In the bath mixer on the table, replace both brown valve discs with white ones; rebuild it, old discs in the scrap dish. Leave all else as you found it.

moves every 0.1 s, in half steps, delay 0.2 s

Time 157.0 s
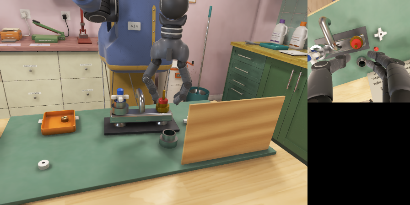C525 R516568407501600500600499495045t500466676i515534678m485534678e414449436

R507522468499436498500
R505522468499436498500e523502498
R505522468499434498500
R506520470499436498500
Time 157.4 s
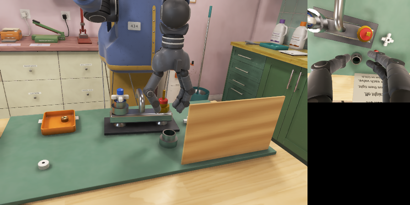C525 R518574398502600501589497546046t500465676i515534678m485534679e420449435

R506522470500442500500
R505522473500454500500
R505516479497470499500
R503510486497484499500e505520490
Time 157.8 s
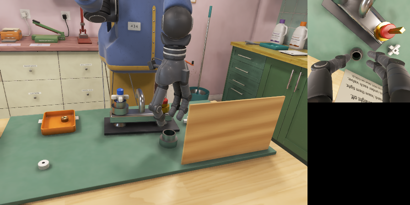C525 R519579392502600503565496576046t500465676i515534678m485534679e424450435

R502504495
hold
hold
hold
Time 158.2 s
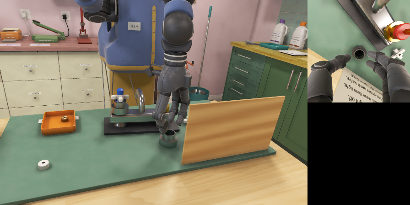C525 R519581389502600503556497583046t500465676i515534678m485534679e426452434

hold
R501506504
R503514503501498502500
R503524503
R503528503500500500500
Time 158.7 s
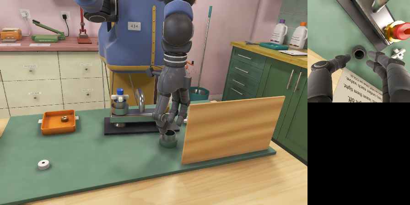C525 R519583389502600502556497583046t500465676i515534678m485534679e426452433

R501526502
R501518502
hold
R501500504
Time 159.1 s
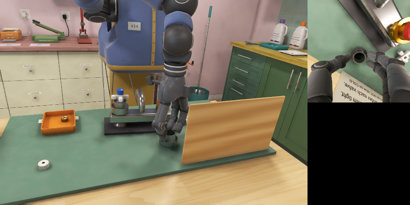C525 R519588389502600503556497583046t500465676i515534678m485534679e427456432

Rt500503500i500496500m500495499
Rt500504500i500495500m500494499
Ri500495500
Rt500504500i500495500m500495500
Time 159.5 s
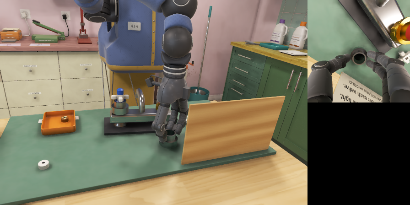C525 R519589390502600503556497583042t500467676i515532678m485531678e427457431

Rt500504500i500495500m500496500
Ri500495500m500496500
Rt500499500i500495500m500501500
Rt500503499i500498499m500497499
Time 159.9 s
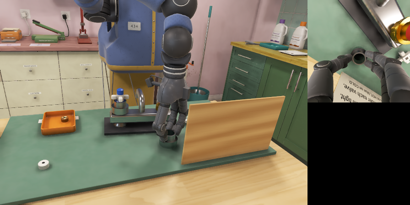C525 R519589390502600503556497583033t500471676i515526678m485527678e427457431

Rt500509497i500496498m500494498
hold
R501494502t500508498i500495499
R501484502
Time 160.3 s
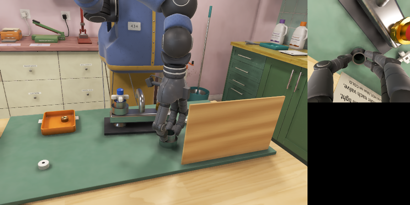C525 R519589390502600503556497583031t500472676i515525678m485526678e427457431

R501466504m500494499
R501440515i500494498e495468515
R499418526e489452523
R495404540t500508498i500493498m500493498e481444528
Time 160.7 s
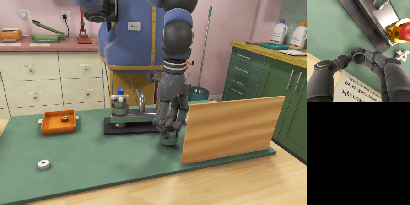C525 R519583390502600503556496583031t500472676i515525678m485526678e426453433

R493400550t500509498m500492498e475446530
R492402558t500510497i500492498e471448532
R489408564t500511497m500491498e471452532
R490420567e471456532
